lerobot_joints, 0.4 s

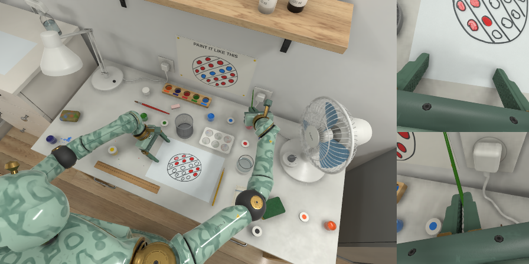R joints 88 50 -72 49 -85 40 -43, 786 -452 849, 79 23 -57, 27 -96 0, 5. L joints 70 5 -56 78 100 -99 -14, 536 -87 766, -11 -54 -84, -98 20 0, 96. Torso joints 180. Base. Camera 192 -323 1700, 45 9 -89, 22 -98 1
{"right_j1.pos": 88.2, "right_j2.pos": 49.7, "right_j3.pos": -71.8, "right_j4.pos": 49.2, "right_j5.pos": -85.4, "right_j6.pos": 39.9, "right_j7.pos": -42.7, "right_grip.pos": 4, "left_j1.pos": 69.6, "left_j2.pos": 5.1, "left_j3.pos": -56.3, "left_j4.pos": 78.2, "left_j5.pos": 100.1, "left_j6.pos": -98.6, "left_j7.pos": -14.5, "left_grip.pos": 87, "t1.pos": 180.0, "forward.pos": 0.0, "left.pos": 0.0, "turn_left.pos": 0.0}

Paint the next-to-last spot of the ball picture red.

{"right_j1.pos": 92.4, "right_j2.pos": 55.2, "right_j3.pos": -72.5, "right_j4.pos": 59.5, "right_j5.pos": -84.4, "right_j6.pos": 52.4, "right_j7.pos": -51.7, "right_grip.pos": 0, "left_j1.pos": 69.4, "left_j2.pos": 4.9, "left_j3.pos": -56.6, "left_j4.pos": 77.6, "left_j5.pos": 99.6, "left_j6.pos": -98.5, "left_j7.pos": -14.8, "left_grip.pos": 87, "t1.pos": 179.6, "forward.pos": -0.1, "left.pos": -0.1, "turn_left.pos": 0.0}
